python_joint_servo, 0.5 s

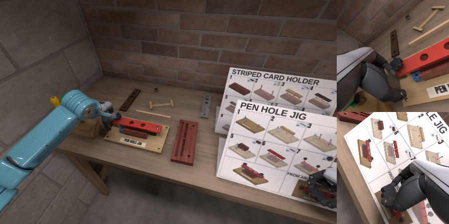R joints -52 44 49 135 64 -59 -4, 267 -427 973, 0 0 -100, 98 17 0, 15, tips 16 26 124, 16 67 125, 7 45 63. L joints 40 34 -36 99 25 -79 39, 551 248 957, 0 0 -100, -100 -7 0, 25, tips 15 -16 125, 16 -68 124, 6 -44 74. Torso joints 381. Base. Head 0 45. Camera 125 1 1441, 71 0 -70, 0 -100 0
right.servo_j([-0.909, 0.767, 0.852, 2.361, 1.126, -1.031, -0.072])
right.gripper.move(0.015)
right.move_thumb(0.016, 0.026, 0.124)
right.move_index(0.016, 0.067, 0.125)
right.move_middle(0.007, 0.045, 0.063)
left.servo_j([0.691, 0.601, -0.620, 1.728, 0.435, -1.373, 0.673])
left.gripper.move(0.025)
left.move_thumb(0.015, -0.016, 0.125)
left.move_index(0.016, -0.068, 0.124)
left.move_middle(0.006, -0.044, 0.074)
torso.move(0.381)
base.move(0.000, 0.000, 0.000)
head.move(0.002, 0.781)

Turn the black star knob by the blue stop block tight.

right.servo_j([-0.911, 0.765, 0.855, 2.365, 1.125, -1.033, -0.071])
right.gripper.move(0.000)
right.move_thumb(0.016, 0.040, 0.120)
right.move_index(0.018, 0.052, 0.121)
left.servo_j([0.755, 0.486, -0.661, 1.631, 0.359, -1.397, 0.711])
left.gripper.move(0.030)
left.move_thumb(0.015, -0.016, 0.124)
left.move_index(0.015, -0.081, 0.125)
base.move(0.000, 0.000, -0.001)
